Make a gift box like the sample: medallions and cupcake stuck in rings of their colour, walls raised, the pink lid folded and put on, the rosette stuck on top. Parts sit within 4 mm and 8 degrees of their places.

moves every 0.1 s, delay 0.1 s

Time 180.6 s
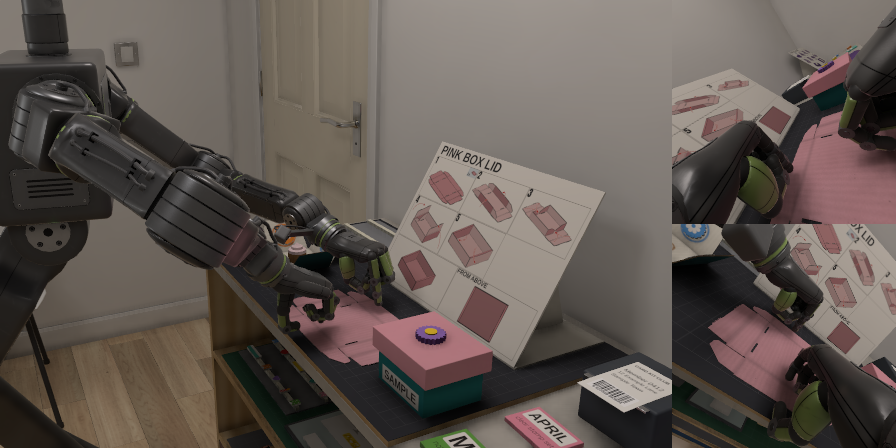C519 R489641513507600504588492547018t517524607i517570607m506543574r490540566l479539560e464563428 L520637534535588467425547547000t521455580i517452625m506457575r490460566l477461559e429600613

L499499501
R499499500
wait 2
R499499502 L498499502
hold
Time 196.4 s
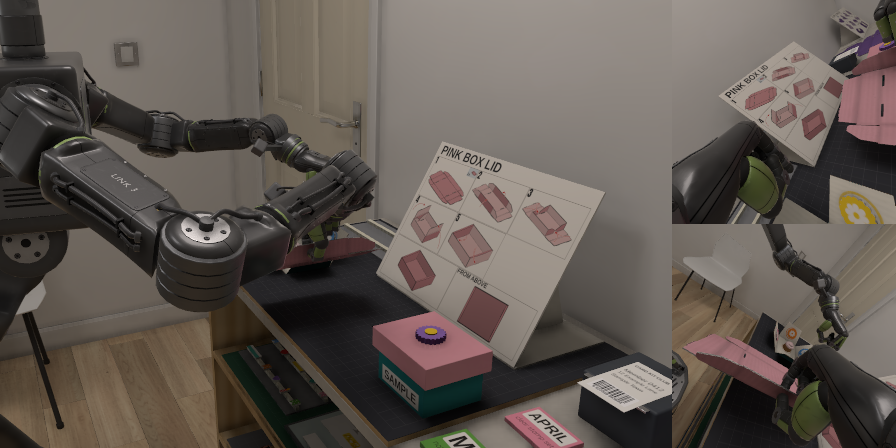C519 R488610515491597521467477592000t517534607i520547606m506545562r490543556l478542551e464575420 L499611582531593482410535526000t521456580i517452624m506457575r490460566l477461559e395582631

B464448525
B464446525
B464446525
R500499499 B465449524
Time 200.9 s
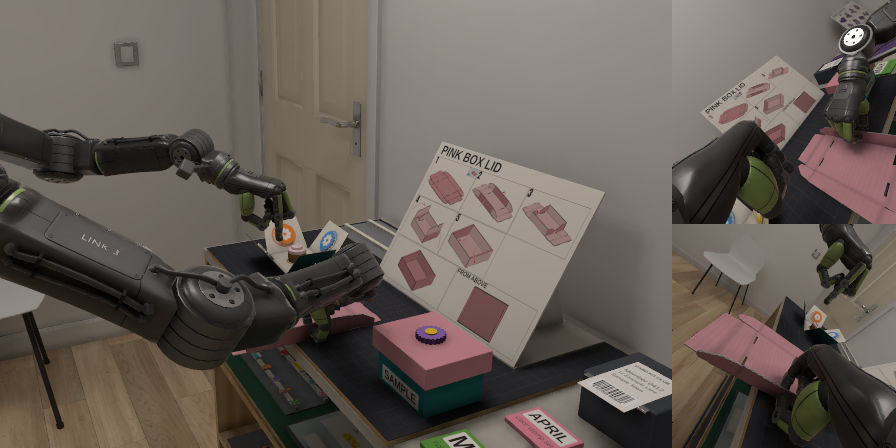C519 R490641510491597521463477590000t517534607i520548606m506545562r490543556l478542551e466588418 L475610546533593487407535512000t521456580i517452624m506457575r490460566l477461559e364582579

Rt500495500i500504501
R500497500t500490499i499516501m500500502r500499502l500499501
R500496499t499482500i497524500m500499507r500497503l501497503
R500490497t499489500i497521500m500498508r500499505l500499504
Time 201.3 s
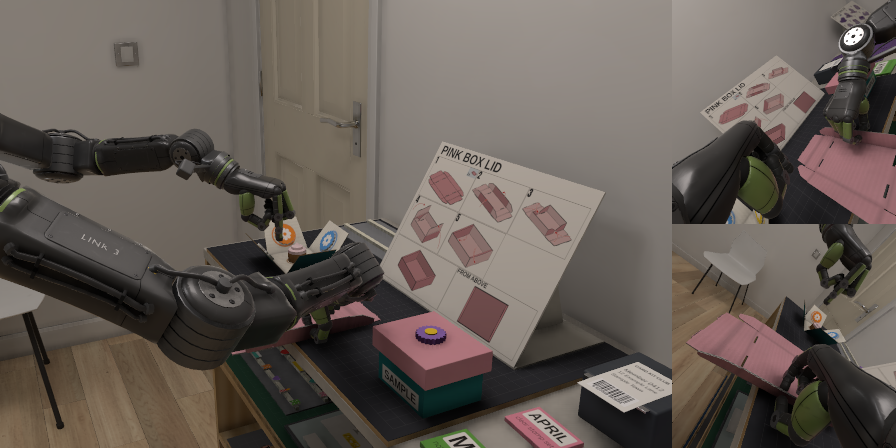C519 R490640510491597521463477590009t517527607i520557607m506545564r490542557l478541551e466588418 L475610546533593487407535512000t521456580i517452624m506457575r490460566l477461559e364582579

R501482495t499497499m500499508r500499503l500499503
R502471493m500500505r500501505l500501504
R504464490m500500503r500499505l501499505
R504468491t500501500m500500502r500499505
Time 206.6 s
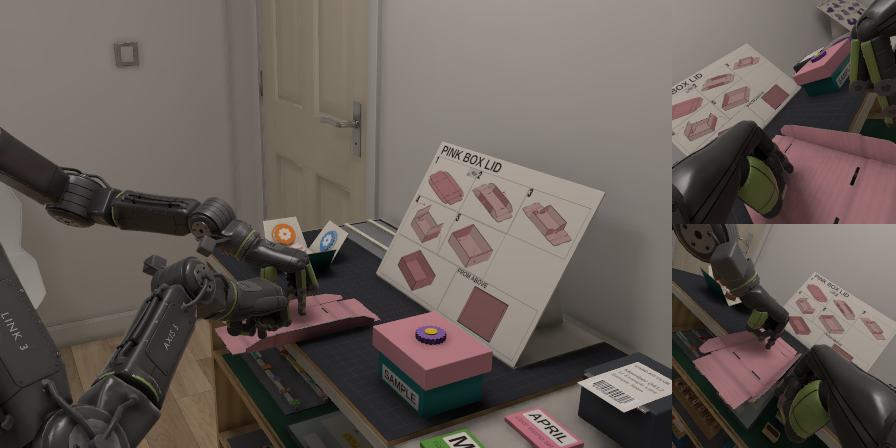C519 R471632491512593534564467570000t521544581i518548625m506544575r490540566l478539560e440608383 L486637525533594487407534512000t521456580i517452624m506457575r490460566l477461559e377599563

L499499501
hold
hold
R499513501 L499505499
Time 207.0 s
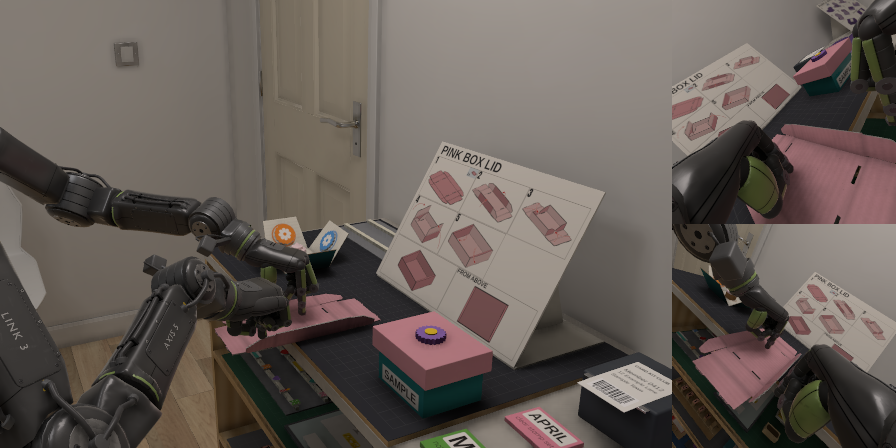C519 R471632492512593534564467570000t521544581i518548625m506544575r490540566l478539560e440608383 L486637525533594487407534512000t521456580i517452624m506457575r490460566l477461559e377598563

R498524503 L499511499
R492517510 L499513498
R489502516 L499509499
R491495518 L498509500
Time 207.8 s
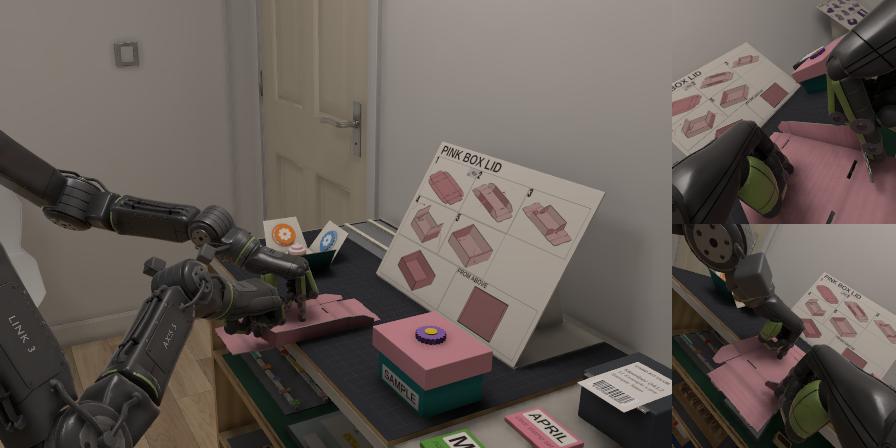C519 R469636503512593534564467570000t521544581i517547624m506544575r490540566l478539560e438614395 L486640525534593486407536512000t521456580i517454624m506457575r490460566l477461559e376600562

R516499509 Li500498501
R516500504i499501500
R516501500 Li500497501
R514502497 Li499497501
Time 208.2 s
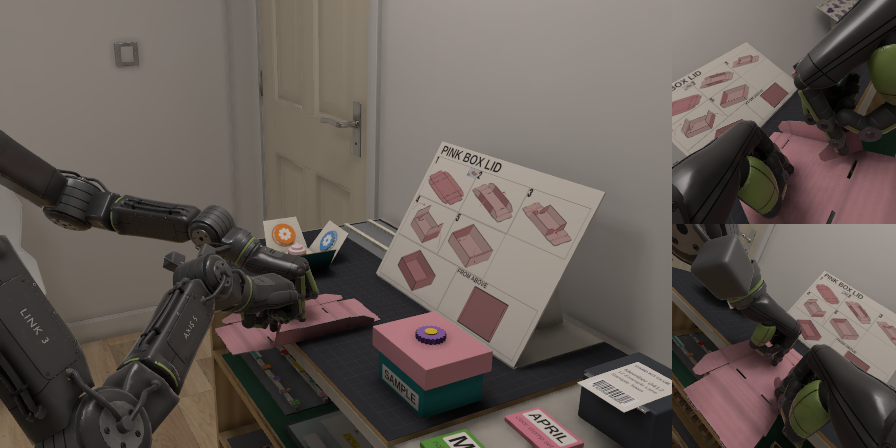C519 R476636506512593534563467570000t521544580i517546624m506544575r490540566l478539560e442612398 L486640525534593486407536512000t521456580i518454624m506457575r490460566l477461559e376600562

R512503495i499503501
R507502496 Li499496501
R501500499
R491497503i499502501
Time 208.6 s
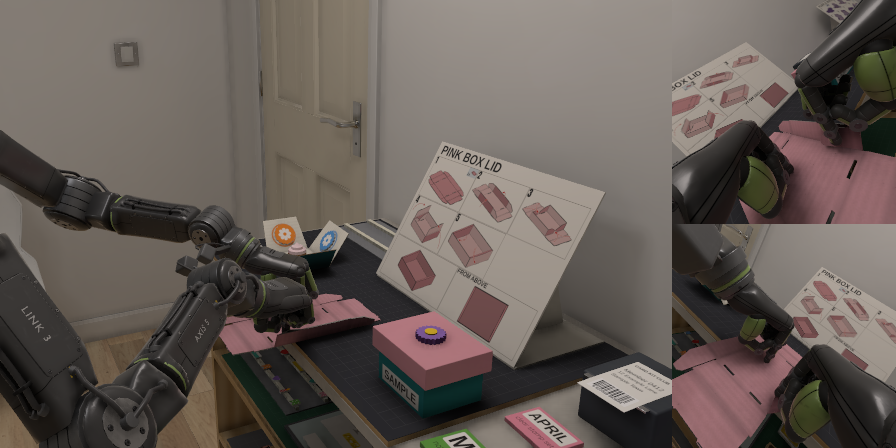C519 R479637505512593534564467570000t521544580i517548625m506544575r490540566l478539560e443611397 L486640525534593486407536512000t521456580i517454624m506457575r490460566l477461559e376600562

R483495504i500501500e496504503
R480496500i500499500e493504499 Li499495502
R480495496e492504496
R487487496e498500497 Li499494502
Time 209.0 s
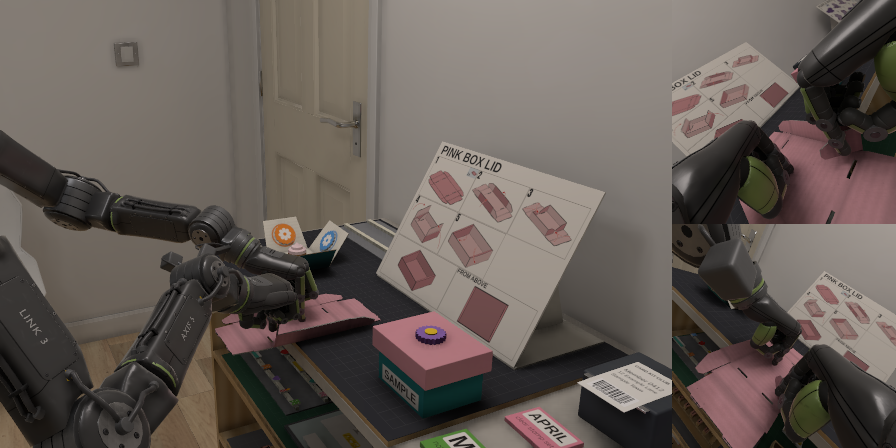C519 R471635505512593534564466570000t521544580i517549625m506544575r490540566l478539560e440613396 L486640525534593486407536512000t521456580i517453624m506457575r490460566l477461559e376600562

R498480499e507496501
R517484503e514492506 Li499496501
R533494506e517490508 Li499495501
R544500508e520487511 Li499496501
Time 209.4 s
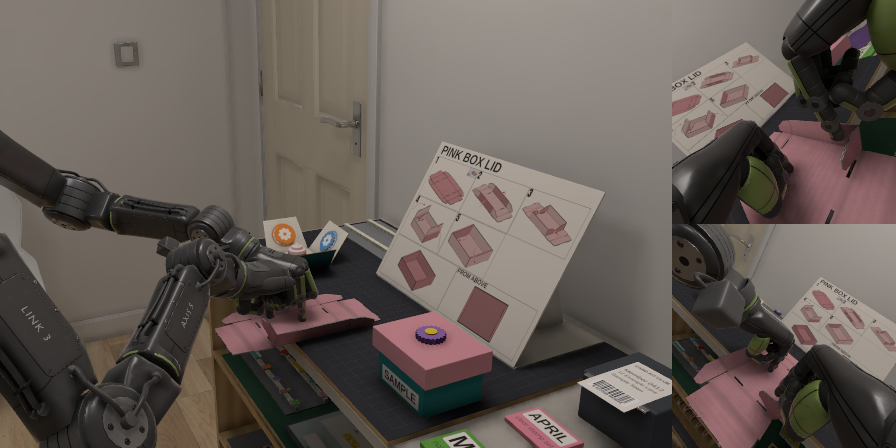C519 R480630506512593534563467570000t521544580i517548625m506544575r490540566l478539560e444610398 L486640525534593486407536512000t521456580i517452624m506457575r490460566l477461559e376600562

R549501510e521485513 Li499493502
R551500510e521484516 Li498491503
R551500510e520483517 Li498492503
R549502510e519483519 Li499493502
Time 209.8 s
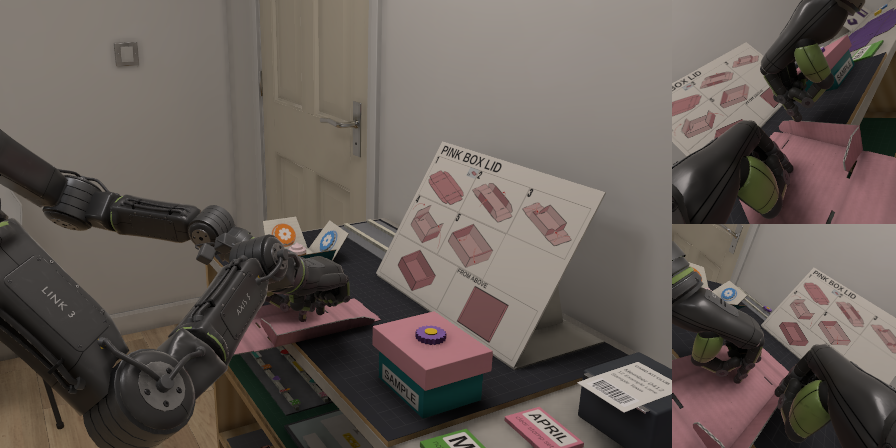C519 R502630511511593534563467570000t521544580i517548625m506544575r490540566l478539560e454603405 L486640525534593486407536512000t521456580i517452624m506457575r490460566l477461559e376600562

R545505509e516485520 Li499495501
R530517505e507494515 Li499494502
R512526504e498503510 Li498492502
R499519509e495506511 Li499496501
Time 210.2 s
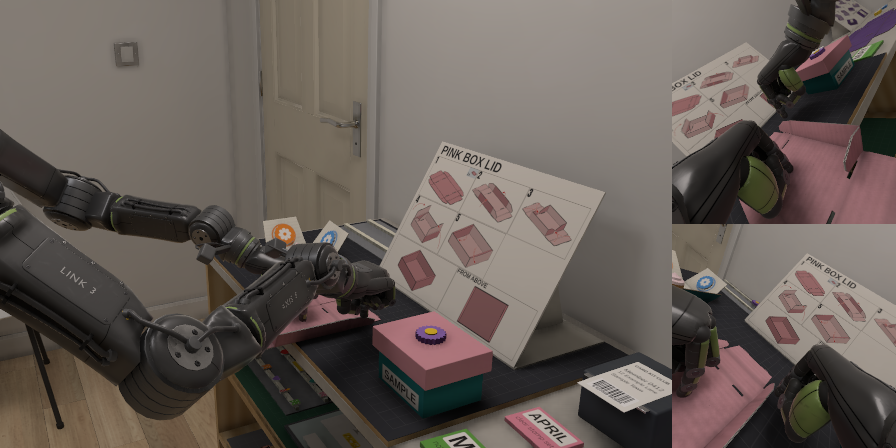C519 R512637514511593534564467570000t521544580i517548625m506544575r490540566l478539560e457600412 L486640525534593486407536512000t521456580i517453624m506457575r490460566l477461559e376600562

R493504516e496504515
R489495517i500499500e496503513 Li499497500
R485493514e495504509 Li499496501
R482494508e494506503 Li499495501
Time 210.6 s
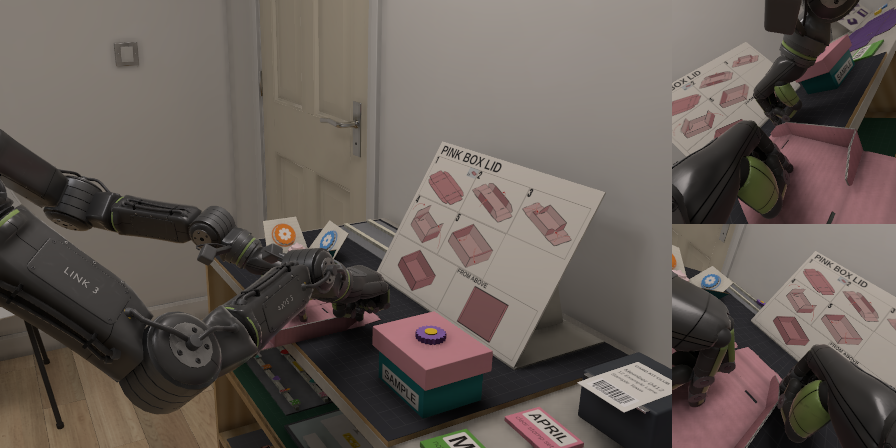C519 R508637520512593534563467570000t521544580i517548624m506544575r490540566l478539560e456601417 L486640525534593486407536512000t521456580i517452624m506457575r490460566l477461559e376600562

R481495503e493508498
R482497497i500501500e493508493
R483499493e494507490
R486500490e494506487
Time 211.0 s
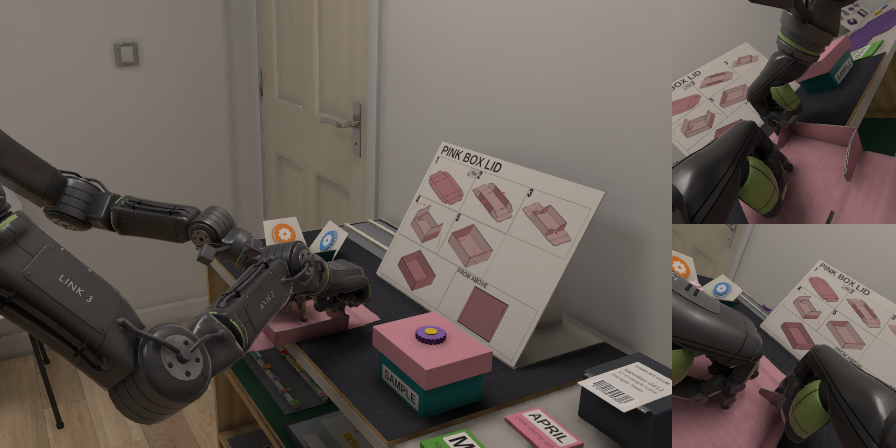C519 R501636520512593534563466570000t521544580i518546624m506544575r490540566l478539560e453605414 L486640525534593486407536512000t521456580i517451625m506457575r490460566l477461559e376600562

R489502488e495505487
R494503487e496503487
R497503488i499503501e497502488
R499502492i500502501e499501493
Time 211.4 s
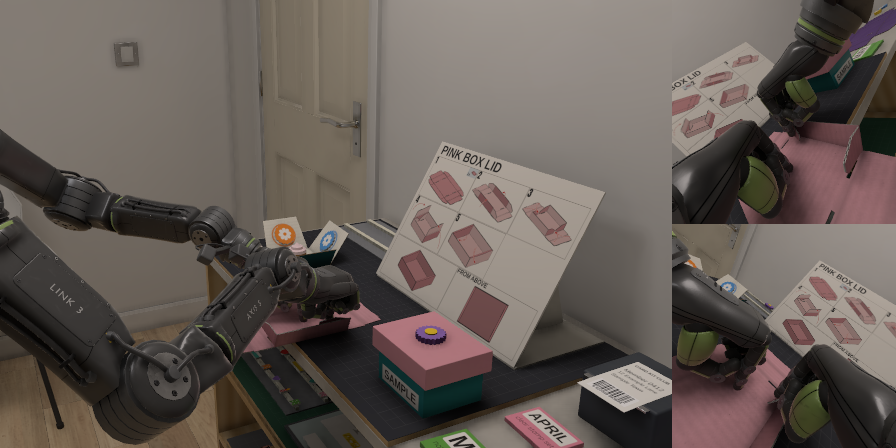C519 R497637514512593534563466570000t521544580i518546624m506544575r490540566l478539560e451607409 L486640525534593486407536512000t521456580i517451625m506457575r490460566l477461559e376600562

R500500499e500500499
R502497508i500501500e503498509
R505494515e505496516
R511495516e507494518
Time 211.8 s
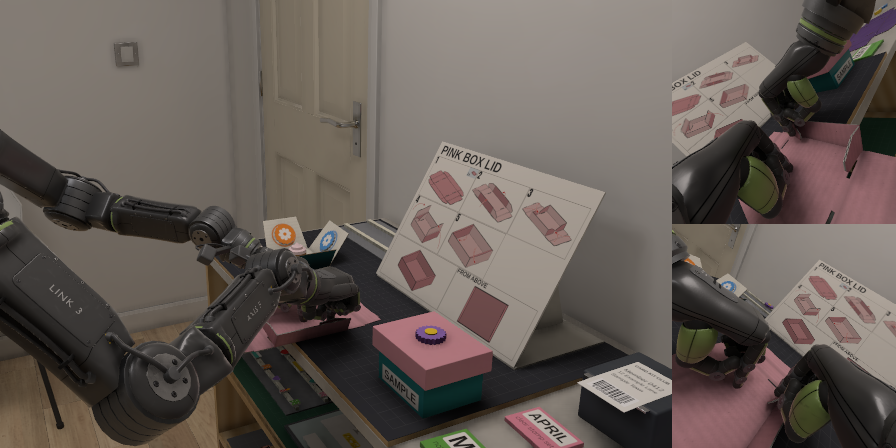C519 R498636517512593534563466570000t521544580i517548624m506544575r490540566l478539560e452606412 L486640525534593486407536512000t521456580i517451625m506457575r490460566l477461559e376600562

R515495514i500499500e508492517
R510487507i500498500e508491509
R503477502i500499500 L498505499i499496501
R500471499i500501500 L498491499
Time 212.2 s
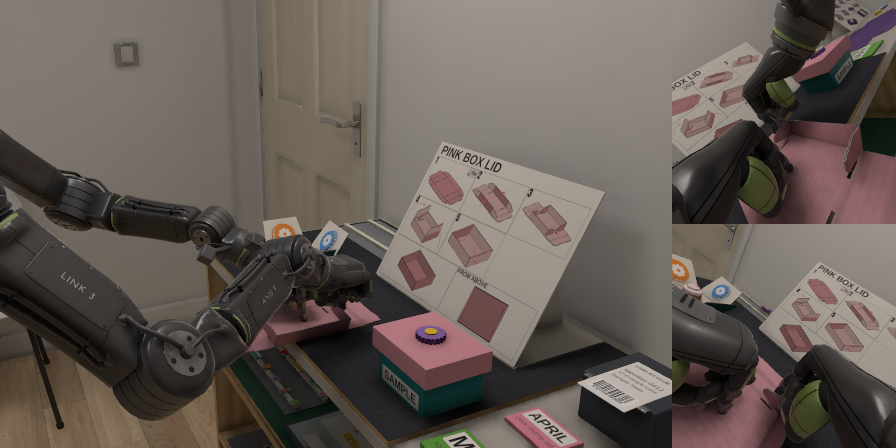C519 R503631521512593534563467570000t521544580i517547624m506544575r490540566l478539560e455602416 L486640525534593486407535512000t521456580i517451625m506457575r490460566l477461559e376600562

R499473499 L498476499
R499482500 L499476500i500499500
Li500501500
R499498499i500502501 L499498499i500499500
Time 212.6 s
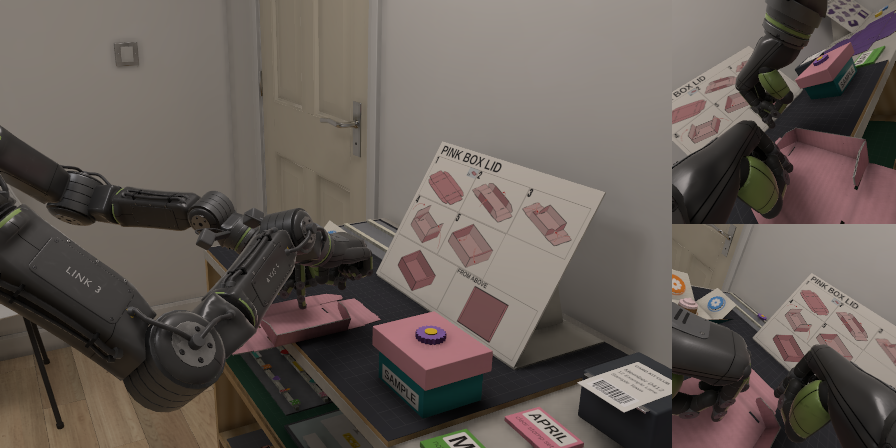C519 R503624521512593534563467570000t521544580i518546624m506544575r490540566l478539560e457600416 L486634525533594487407534512000t521456580i517453624m506457575r490460566l477461559e377598563

Li500499500
hold
Li500502500
Li500503499
Li500502500
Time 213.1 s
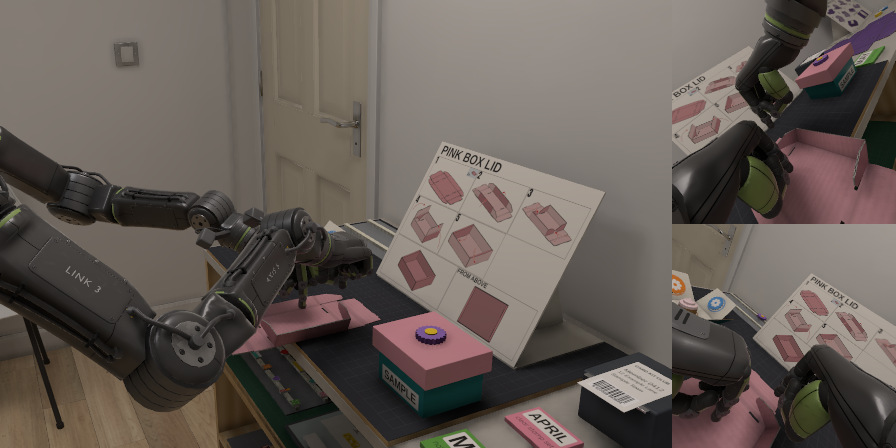C519 R503624521512593534563467570000t521544580i518548625m506544575r490540566l478539560e457600416 L486634525533594487407534512000t521456580i517453624m506457575r490460566l477461559e377598563

Li500499500
hold
hold
R491501499500497499500 L493499503498497499500
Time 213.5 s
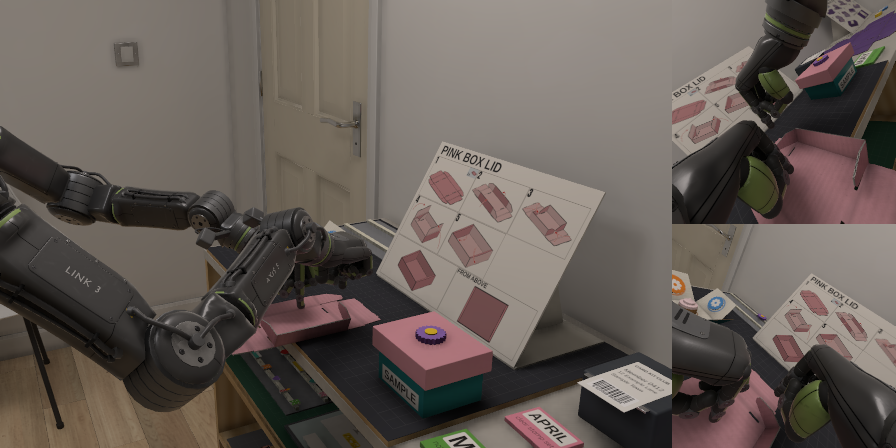C519 R503624521512593534563467570000t521544580i518548625m506544575r490540566l478539560e457600416 L486634525533594487407534512000t521456580i518454624m506457575r490460566l477461559e377598563

R481503499499493498500 L484499508494493499500i500498501
R470508499499488498500 L471501514489488498500
R464513500498485498500 L461501519485483497500
R470520499498488498500 L456502522482480497500
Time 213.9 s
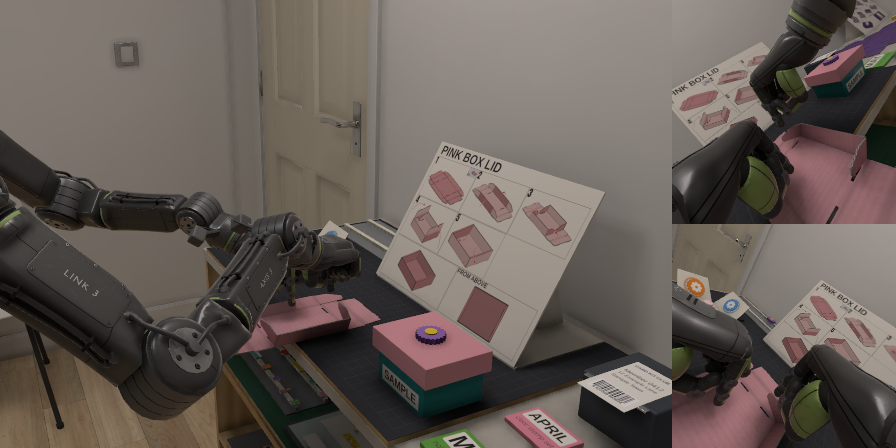C519 R494627521510593534553466578000t521544580i518548625m506544575r490540566l478539560e456602411 L477634529537591481407537496000t521456580i518453624m506457575r490460566l477461559e361604564

R480524499499492499500 L456504523482480497500
R490521499500495500500 L464507519485483498500
R497515499 L475508513489487498500
R501508499 L488508506494493499500
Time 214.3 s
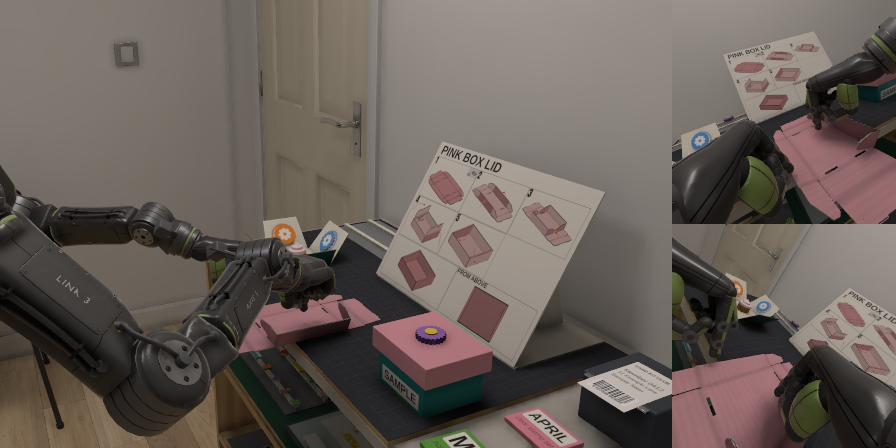C519 R486636520507594534543466584000t521544580i518548625m506544575r490540566l478539560e454604410 L460636538548583471415536462000t521456580i518452625m506457575r490460566l477461559e341610558

L496507501497497500500
hold
hold
hold
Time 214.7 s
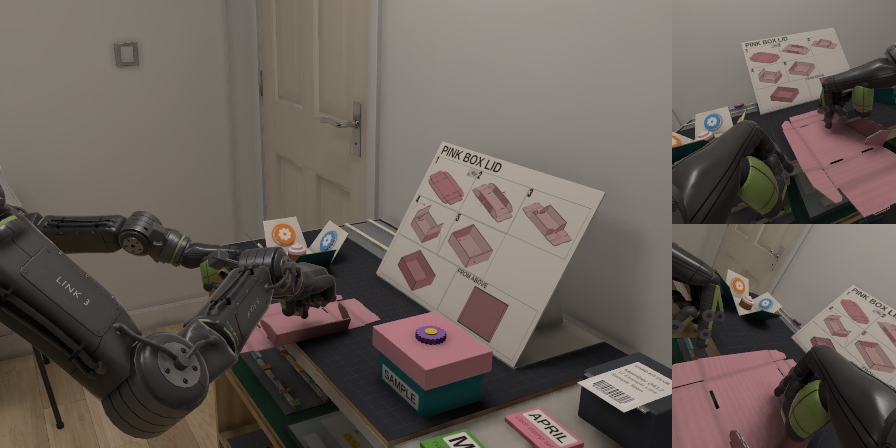C519 R486637520507594534544466584000t521544580i518548625m506544575r490540566l478539560e454604410 L459639539549581469417534456000t521456580i518452625m506457575r490460566l477461559e339611557

R499505499 L500511498
R499511499 L500521496
R499512499 L502517491
R499509499 L505505488
